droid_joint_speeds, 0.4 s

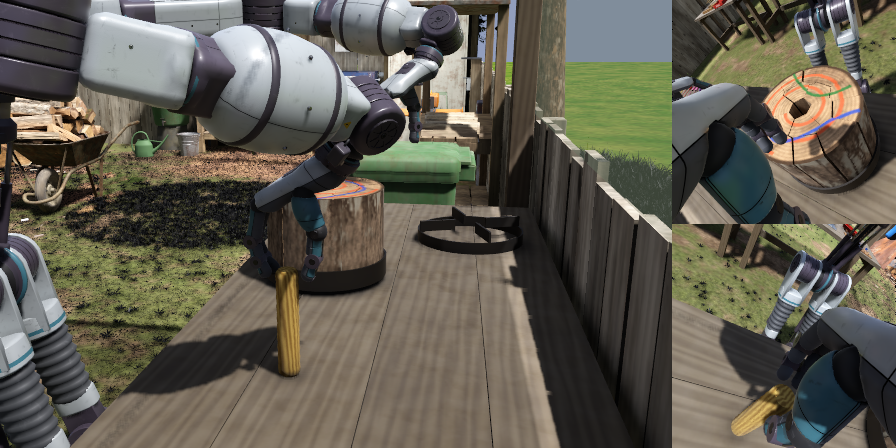R joints 96 60 -102 101 119 -93 -118, 513 -321 1022, 0 0 -100, -91 40 0, 45, tips 21 25 153, 30 90 154, 5 90 154. L joints 105 33 -103 63 133 -98 -113, 729 205 1139, 1 0 -100, 79 61 1, 85, tips 21 -5 153, 30 -110 155, 6 -111 155. Torso joints 560. Base. Camera 563 -1286 1344, 2 97 -26, 100 -2 -1

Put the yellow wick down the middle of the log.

[0.00, 0.00, 0.00, 0.00, 0.00, 0.00, 0.00, 0.73, 0.000, 0.012, 0.000, 0.000, -0.013, 0.000, 0.000, -0.016, 0.000, 0.02, 0.23, -0.01, -0.09, 0.12, 0.55, 0.84, 0.29, 0.000, 0.000, 0.000, 0.000, 0.000, 0.000, 0.000, 0.000, 0.000, -0.001, 0.000, 0.000, 0.000]
